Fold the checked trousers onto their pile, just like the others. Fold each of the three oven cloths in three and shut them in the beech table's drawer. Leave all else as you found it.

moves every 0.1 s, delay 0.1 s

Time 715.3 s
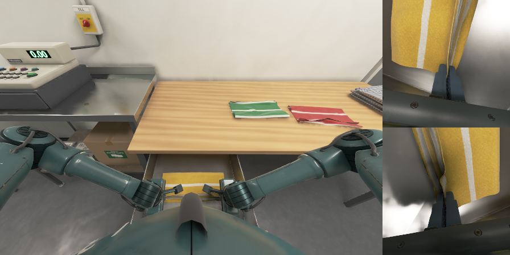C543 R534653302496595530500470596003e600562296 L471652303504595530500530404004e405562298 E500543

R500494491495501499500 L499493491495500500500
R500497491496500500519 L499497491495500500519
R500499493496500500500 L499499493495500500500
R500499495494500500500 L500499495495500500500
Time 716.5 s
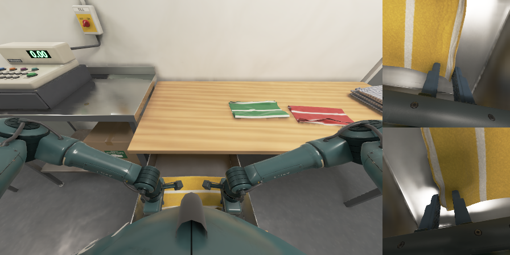C543 R534651291496600492501508600022e600557298 L471649292504600492500492400023e404556299 E500543

R500490492493499500500 L500490493493500500500
R500481497 L499481497
R500469502501500500500 L499469503501500500500
R500458507504500500500 L500458507504500500500
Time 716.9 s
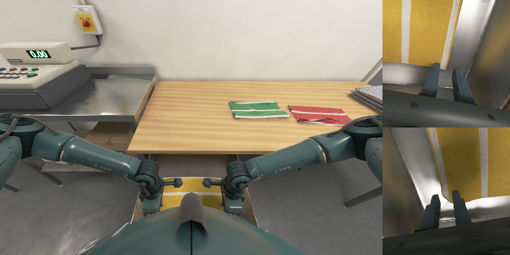C543 R534645288496599484501516599022e600554298 L471643289504599484500484401023e403554299 E500543

R500451510507500500500e510469497 L500452510507500501500
R500449512508500500500e508466497 L500450512508500501500e493467498
R501448514508500500500e504480497 L500448515508501500500e493465496
R501448516507500499500e507468493 L500449517507501500500e493466494
